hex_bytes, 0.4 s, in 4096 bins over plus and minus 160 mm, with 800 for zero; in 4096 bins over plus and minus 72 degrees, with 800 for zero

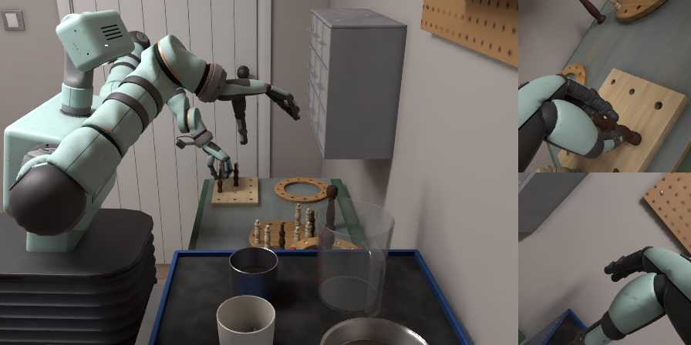R 16 266 836, 43 90 8, 89 -43 17, 81, tips 13 -10 103, 18 89 104, 3 90 105. L -127 629 1446, 0 100 0, -96 0 29, 9, tips 13 -30 104, 20 -51 105, 5 -52 105. Base. Camera 710, 0 39 92, 100 0 0

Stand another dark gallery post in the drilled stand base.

7FF7FC7FC8008008000008008008008008008008008008008C469B6407FE801796FFF8008008007FB8127FF8028117F6800800800
